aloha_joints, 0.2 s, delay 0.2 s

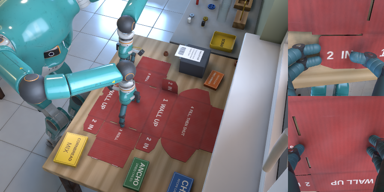R joints 131 49 -90 81 104 -83 -43, 588 -78 18, 1 1 -100, -19 98 1, 116, tips 0 -68 146, 12 66 147, -12 65 147. L joints 132 71 -92 124 -79 69 0, 439 109 5, 3 -14 -99, 18 -97 15, 45, tips 0 31 130, 12 -32 131, -12 -32 131. Torso joints 301. Base. Camera 1022 -649 1000, -34 53 -78, 84 54 0
[2.297, 1.240, -1.600, 2.161, -1.376, 1.210, -0.006, 0.36, 0.000, 0.031, 0.130, 0.012, -0.032, 0.131, -0.012, -0.032, 0.131, 2.283, 0.864, -1.570, 1.415, 1.822, -1.448, -0.742, 0.92, 0.000, -0.068, 0.146, 0.012, 0.066, 0.147, -0.012, 0.065, 0.147, 0.301, 0.000, 0.000, 0.000]

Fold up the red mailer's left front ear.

[2.189, 1.424, -1.529, 2.235, -1.354, 0.984, -0.133, 0.25, 0.000, 0.031, 0.130, 0.012, -0.028, 0.130, -0.012, -0.029, 0.131, 2.257, 0.857, -1.581, 1.409, 1.815, -1.429, -0.747, 0.80, 0.000, -0.061, 0.147, 0.012, 0.061, 0.148, -0.012, 0.061, 0.148, 0.301, 0.000, 0.000, 0.000]
